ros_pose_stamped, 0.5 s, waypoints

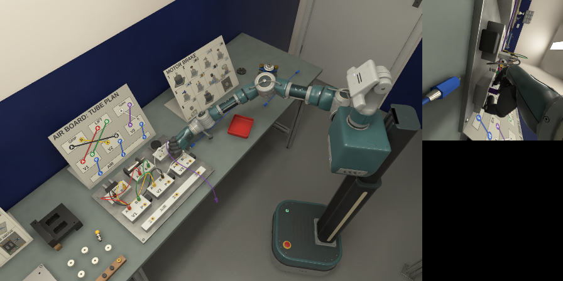R 809 -45 870, 88 1 -48, 0 100 2, 16, tips 17 25 106, 17 69 108, 7 43 73, -10 41 62, -21 39 57. Base. Camera 472 842 2100, 9 -61 -79, -99 -15 0
pose: {position: {x: 0.8088, y: -0.0448, z: 0.8701}, orientation: {x: 0.005, y: 0.860, z: 0.009, w: 0.510}}
gripper: {position: 0.0157}
thumb: {thumb_x: 0.0168, thumb_y: 0.0253, thumb_z: 0.1065}
index: {index_x: 0.0171, index_y: 0.0692, index_z: 0.1077}
middle: {middle_x: 0.0066, middle_y: 0.0428, middle_z: 0.0727}
ring: {ring_x: -0.0101, ring_y: 0.0412, ring_z: 0.0625}
little: {little_x: -0.0214, little_y: 0.0393, little_z: 0.0574}
base: {forward: 0.0000, left: 0.0000, turn_left: 0.000}

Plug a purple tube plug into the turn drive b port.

pose: {position: {x: 0.7790, y: -0.0444, z: 0.8971}, orientation: {x: 0.013, y: 0.859, z: 0.005, w: 0.511}}
gripper: {position: 0.0183}
thumb: {thumb_x: 0.0169, thumb_y: 0.0242, thumb_z: 0.1066}
index: {index_x: 0.0165, index_y: 0.0714, index_z: 0.1074}
middle: {middle_x: 0.0066, middle_y: 0.0428, middle_z: 0.0730}
ring: {ring_x: -0.0100, ring_y: 0.0411, ring_z: 0.0654}
little: {little_x: -0.0211, little_y: 0.0395, little_z: 0.0588}
base: {forward: 0.0001, left: 0.0001, turn_left: 0.000}
